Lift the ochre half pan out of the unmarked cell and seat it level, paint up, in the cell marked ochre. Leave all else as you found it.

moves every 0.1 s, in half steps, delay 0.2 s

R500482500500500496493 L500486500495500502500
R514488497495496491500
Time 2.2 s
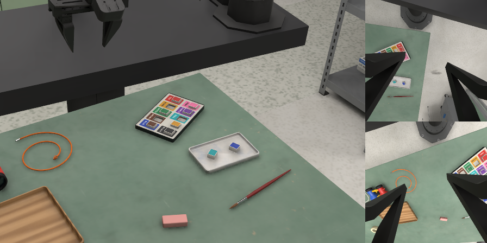C537 R460637490499600500589501545066 L521626527501600501589499545066

R535496495489488485493
R567510491483478478500
R596526488480472474493
R616538486478470474500
R627546486479470472494
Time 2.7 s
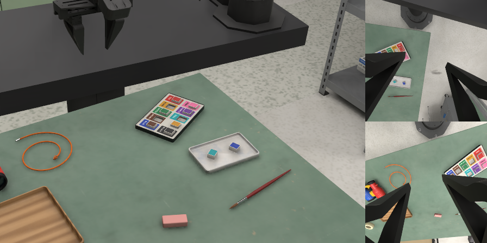C537 R467639489507600494585498553045 L521626527500600501589499545066

R628550484477470471500
R628554484477470471493
R624560484477470471500
R618566486477470471493
R603574487477470473500
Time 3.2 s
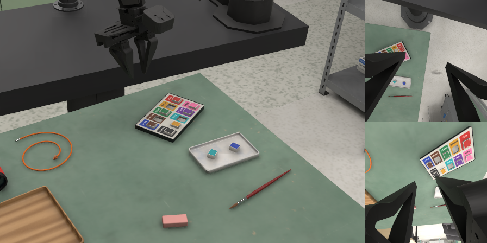C537 R490652485525595483572494570032 L521626527500600501589499545066

R586580490478470474500
R564570492480472476500
R543554496482476480500
R524534499486482486500
hold
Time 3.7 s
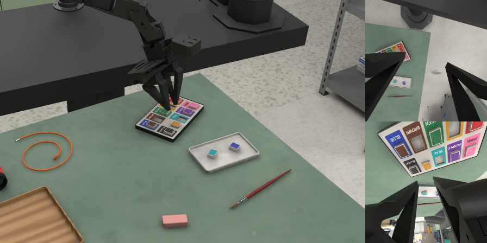C537 R505668483542588477556495582025 L521626527500600501589499545066

R508500501496494494500
hold
hold
R504500500500498496500
R505512498502498496500
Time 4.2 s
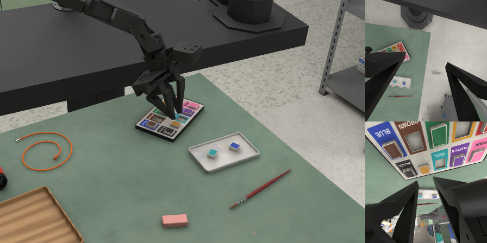C537 R506670483546586476553495585025 L521626527500600501589499545066

R504518495504498495500
R504518495
R504512495502500496500
R503506497
R503502499
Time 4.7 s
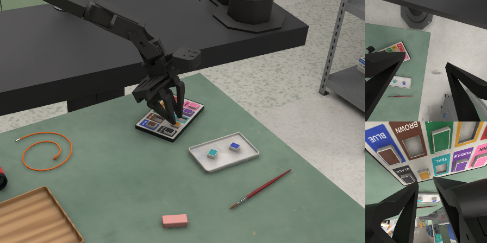C537 R507674483547585478552493585025 L521626527500600501589499545066

hold
hold
hold
R503492499499500497495
R504490500
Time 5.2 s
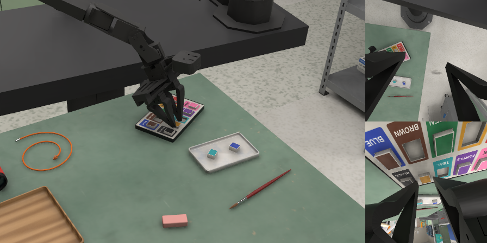C537 R507676483547585478552493585025 L521626527500600501589499545066

R506486502499500497480
R507486503
R507480503
R509452504499500493500
R514422504498500488500
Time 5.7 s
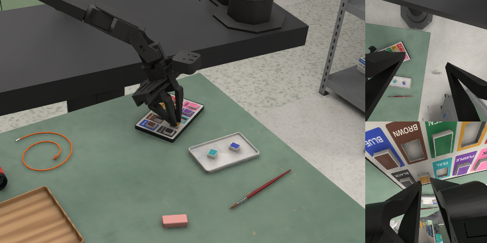C537 R507676483547585478552494585015 L521626527500600501589499545066

R514408502499500487500
R514398504
R512396514499500487500
R507402531
R505412556
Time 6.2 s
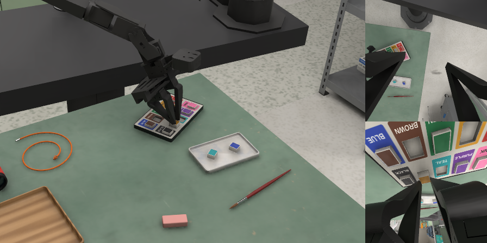C537 R506673483546586478552494585015 L521626527500600501589499545066

R503422577499498487500
R500434584499498487500
R498444577
R498472558499498491500
R499498539500498496500
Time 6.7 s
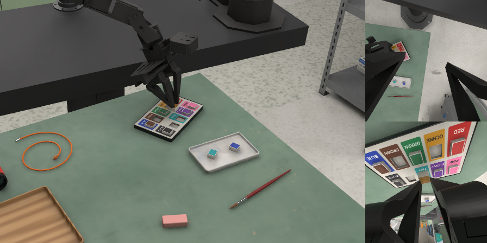C537 R505671496547586478553493585015 L521626527500600501589499545066

R502502520499498497500
R502500510
R502500505
hold
R503496503
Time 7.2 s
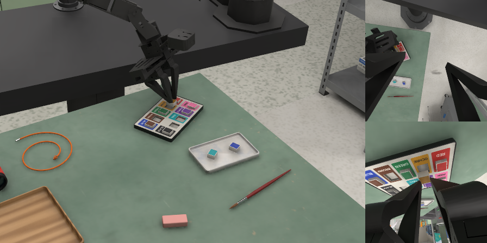C537 R504673500547585478552494585015 L521626527500600501589499545066

hold
hold
R498494504498502499500
R496494505
R498492506
R500490504499500497500
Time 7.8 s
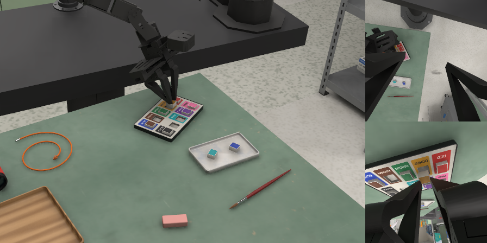C537 R504673501547585477553494585015 L521626527500600501589499545066

R500494500
R500500500501500498500
R503500503
R505498504
R506500502
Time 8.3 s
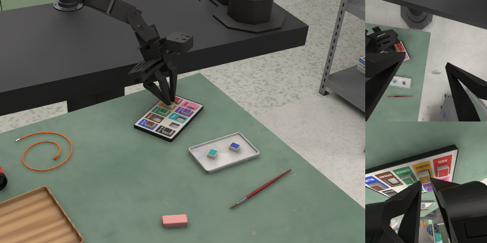C537 R503675501546586477553494585015 L521626527500600501589499545066

R507500499
hold
R505502498
hold
hold
R504498500
R503498503
hold
R504498506
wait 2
R506490502499498497500
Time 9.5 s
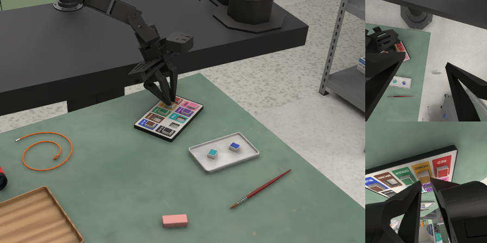C537 R503675501546586477553494585015 L521626527500600501589499545066

R506484502
hold
R506486502499500497500
hold
hold
R506486502499500497510
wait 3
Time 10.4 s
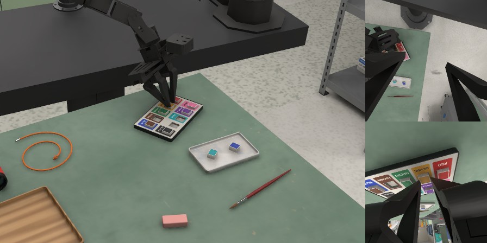C537 R503676501546586477553495585025 L521626527500600501589499545066

R507480503
R512446503501500492500
R516408502501498487500
R515372500500498485500
R507342494
R489324485500502485500
R470328479
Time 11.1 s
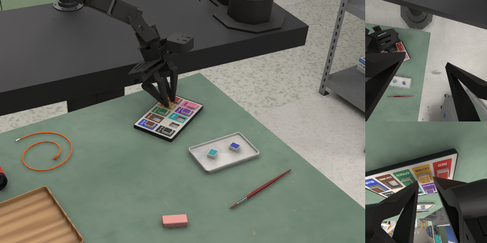C537 R503672502545586477552496585025 L521626527500600501589499545066

R462350476
R462378478501500487500
R472408484
R485428489
hold
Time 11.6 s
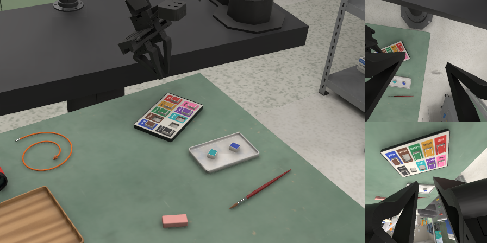C537 R497654498547585477552494585025 L521626527500600501589499545066

hold
hold
hold
hold
hold
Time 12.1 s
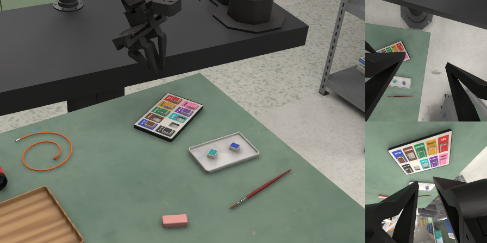C537 R496652498547585477552494585025 L521626527500600501589499545066

hold
hold
hold
hold
hold
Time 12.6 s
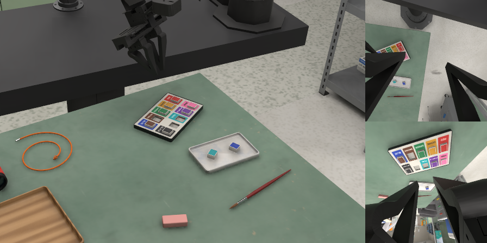C537 R496652498547585477552494585025 L521626527500600501589499545066

done
